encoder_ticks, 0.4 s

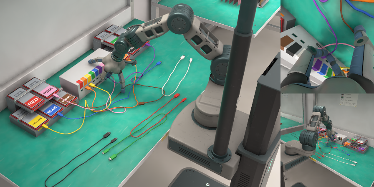R joints 77 -98 41 90 10 25 -75, 624 -14 57, 44 0 -90, -1 100 0, 1, tips 0 -11 155, 107 0 150, 0 9 155, -110 0 149. Torso joints 562. Base. Camera -368 1107 1201, 44 -63 -64, -82 -58 0
2924,931,2510,3069,2159,2331,1190,1,0,-11,155,107,0,150,0,9,155,-110,0,149,562,0,0,2048

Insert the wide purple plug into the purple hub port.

2927,928,2482,3079,2160,2347,1187,17,0,-18,159,124,0,138,0,18,159,-124,0,138,562,0,0,2048
